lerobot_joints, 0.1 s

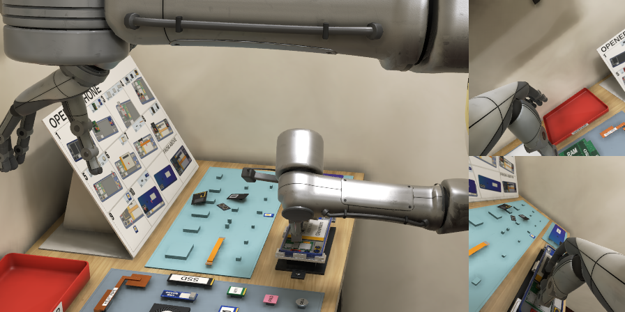R joints -10 7 -14 109 -34 -104 96, 384 -369 41, 1 -2 -100, 0 -100 2, 8, tips 17 33 122, 18 68 123, 7 47 80, -11 44 71. L joints 89 32 -83 85 -123 70 -100, 672 -26 310, 0 0 -100, -100 0 0, 104, tips 9 10 133, 25 -112 135, 6 -113 135, -11 -113 131. Torso joints 883. Base. Camera 195 876 736, 22 -89 -39, -97 -23 -2
{"right_j1.pos": -9.6, "right_j2.pos": 7.1, "right_j3.pos": -14.5, "right_j4.pos": 108.6, "right_j5.pos": -33.8, "right_j6.pos": -104.0, "right_j7.pos": 95.9, "right_grip.pos": 8, "right_thumb_x.pos": 16.9, "right_thumb_y.pos": 33.4, "right_thumb_z.pos": 121.7, "right_index_x.pos": 18.3, "right_index_y.pos": 67.9, "right_index_z.pos": 123.5, "right_middle_x.pos": 6.6, "right_middle_y.pos": 47.2, "right_middle_z.pos": 80.0, "right_ring_x.pos": -10.7, "right_ring_y.pos": 43.6, "right_ring_z.pos": 71.0, "left_j1.pos": 88.9, "left_j2.pos": 31.9, "left_j3.pos": -83.0, "left_j4.pos": 84.9, "left_j5.pos": -122.8, "left_j6.pos": 70.4, "left_j7.pos": -100.4, "left_grip.pos": 100, "left_thumb_x.pos": 8.8, "left_thumb_y.pos": 9.9, "left_thumb_z.pos": 133.1, "left_index_x.pos": 24.9, "left_index_y.pos": -112.5, "left_index_z.pos": 134.8, "left_middle_x.pos": 6.5, "left_middle_y.pos": -112.6, "left_middle_z.pos": 135.3, "left_ring_x.pos": -11.4, "left_ring_y.pos": -113.2, "left_ring_z.pos": 131.3, "t1.pos": 882.6, "forward.pos": 0.0, "left.pos": 0.0, "turn_left.pos": 0.0}

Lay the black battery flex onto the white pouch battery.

{"right_j1.pos": -10.3, "right_j2.pos": 9.0, "right_j3.pos": -16.0, "right_j4.pos": 109.6, "right_j5.pos": -32.4, "right_j6.pos": -102.5, "right_j7.pos": 94.6, "right_grip.pos": 8, "right_thumb_x.pos": 16.5, "right_thumb_y.pos": 33.0, "right_thumb_z.pos": 122.0, "right_index_x.pos": 17.5, "right_index_y.pos": 68.0, "right_index_z.pos": 123.6, "right_middle_x.pos": 6.5, "right_middle_y.pos": 47.3, "right_middle_z.pos": 79.8, "right_ring_x.pos": -10.6, "right_ring_y.pos": 43.6, "right_ring_z.pos": 71.1, "left_j1.pos": 88.9, "left_j2.pos": 31.8, "left_j3.pos": -83.0, "left_j4.pos": 84.8, "left_j5.pos": -122.8, "left_j6.pos": 70.4, "left_j7.pos": -100.5, "left_grip.pos": 100, "left_thumb_x.pos": 8.8, "left_thumb_y.pos": 9.9, "left_thumb_z.pos": 133.1, "left_index_x.pos": 24.9, "left_index_y.pos": -112.5, "left_index_z.pos": 134.8, "left_middle_x.pos": 6.5, "left_middle_y.pos": -112.6, "left_middle_z.pos": 135.3, "left_ring_x.pos": -11.4, "left_ring_y.pos": -113.2, "left_ring_z.pos": 131.3, "t1.pos": 882.3, "forward.pos": 0.1, "left.pos": 0.0, "turn_left.pos": 0.0}
